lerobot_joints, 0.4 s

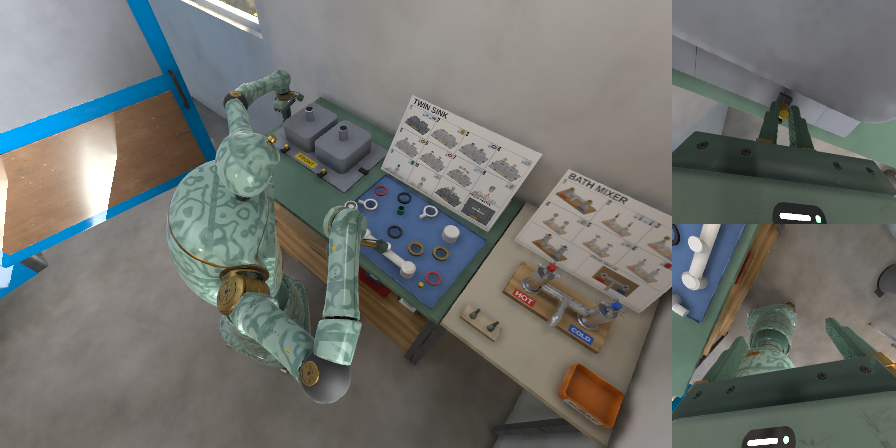R joints 137 50 -87 126 -99 123 -143, 366 -189 292, 0 0 -100, 0 -100 0, 110. L joints 98 106 -99 60 127 -94 -56, 214 777 54, 0 0 -100, -60 -80 0, 15. Torso joints 218. Base. Camera 314 -567 1067, 5 56 -83, 99 -12 -3
{"right_j1.pos": 136.7, "right_j2.pos": 50.0, "right_j3.pos": -87.4, "right_j4.pos": 126.3, "right_j5.pos": -98.7, "right_j6.pos": 123.1, "right_j7.pos": -143.1, "right_grip.pos": 100, "left_j1.pos": 98.4, "left_j2.pos": 106.2, "left_j3.pos": -99.4, "left_j4.pos": 59.7, "left_j5.pos": 126.7, "left_j6.pos": -94.0, "left_j7.pos": -56.0, "left_grip.pos": 13, "t1.pos": 218.3, "forward.pos": 0.0, "left.pos": 0.0, "turn_left.pos": 0.0}

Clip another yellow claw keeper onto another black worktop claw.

{"right_j1.pos": 136.7, "right_j2.pos": 49.6, "right_j3.pos": -87.4, "right_j4.pos": 126.1, "right_j5.pos": -98.7, "right_j6.pos": 123.1, "right_j7.pos": -142.9, "right_grip.pos": 100, "left_j1.pos": 98.5, "left_j2.pos": 105.2, "left_j3.pos": -103.2, "left_j4.pos": 58.3, "left_j5.pos": 127.6, "left_j6.pos": -90.2, "left_j7.pos": -58.5, "left_grip.pos": 0, "t1.pos": 218.2, "forward.pos": 0.0, "left.pos": 0.0, "turn_left.pos": 0.0}
